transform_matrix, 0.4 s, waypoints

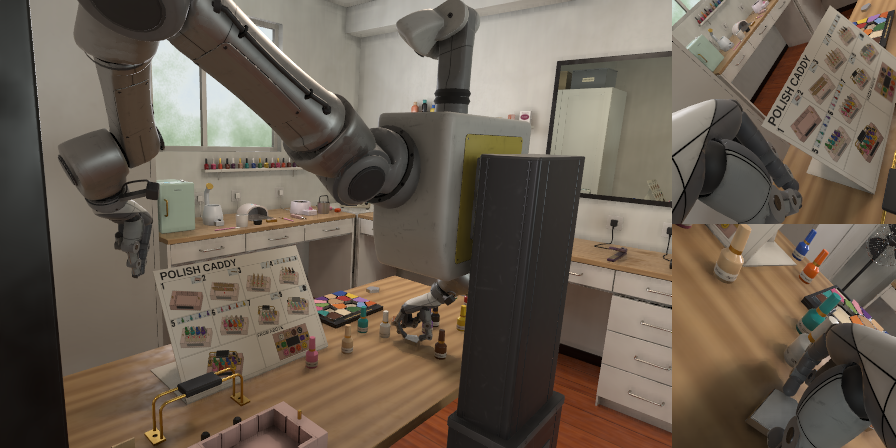R 283 -272 13, 2 1 -100, 94 35 2, 20, tips 16 26 122, 18 75 124, 7 47 73, -11 44 65. L 405 452 330, 2 -2 -100, -75 66 -3, 0, tips 17 -41 133, 19 -54 135, 7 -47 74, -11 -44 65. Base. Camera -406 760 579, 69 -70 -19, -71 -71 3
right matrix: -0.349 0.937 0.021 0.283 0.937 0.349 0.013 -0.272 0.005 0.024 -1.000 0.013; gripper: 0.020; thumb: 0.016 0.026 0.122; index: 0.018 0.075 0.124; middle: 0.007 0.047 0.073; ring: -0.011 0.044 0.065
left matrix: -0.661 -0.750 0.023 0.405 -0.750 0.661 -0.017 0.452 -0.003 -0.028 -1.000 0.330; gripper: 0.000; thumb: 0.017 -0.041 0.133; index: 0.019 -0.054 0.135; middle: 0.007 -0.047 0.074; ring: -0.011 -0.044 0.065
base: 0.000 0.000 0.000

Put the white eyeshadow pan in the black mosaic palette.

right matrix: -0.642 0.766 0.015 0.301 0.766 0.642 0.015 -0.269 0.002 0.021 -1.000 0.089; gripper: 0.005; thumb: 0.017 0.040 0.119; index: 0.020 0.061 0.118; middle: 0.007 0.049 0.068; ring: -0.011 0.046 0.061
left matrix: -0.661 -0.750 0.023 0.405 -0.750 0.661 -0.017 0.452 -0.002 -0.028 -1.000 0.330; thumb: 0.018 -0.045 0.133; index: 0.019 -0.056 0.135
